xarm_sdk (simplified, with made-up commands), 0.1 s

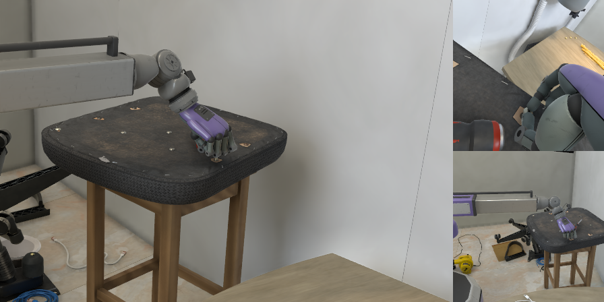R 553 730 205, 4 20 -98, 98 -17 1, 0, tips 19 38 103, 19 57 102, 7 33 79, -8 30 71, -17 31 63. Camera 964 -712 783, -24 90 -35, 96 28 7
arm.set_servo_cartesian([552.8, 729.5, 205.2, 179.7, -11.5, 80.1])
arm.set_gripper_position(0)
arm.move_thumb(18.7, 38.3, 102.6)
arm.move_index(19.3, 57.0, 102.2)
arm.move_middle(6.9, 33.3, 78.9)
arm.move_ring(-8.0, 30.0, 71.1)
arm.move_little(-17.2, 31.5, 62.9)

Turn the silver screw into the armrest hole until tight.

arm.set_servo_cartesian([553.1, 729.1, 202.8, 180.0, -11.1, 80.3])
arm.move_thumb(17.9, 40.1, 101.6)
arm.move_index(19.7, 54.3, 101.1)
arm.move_middle(6.8, 33.4, 79.4)
arm.move_ring(-8.1, 30.2, 70.2)
arm.move_little(-16.7, 31.6, 63.7)
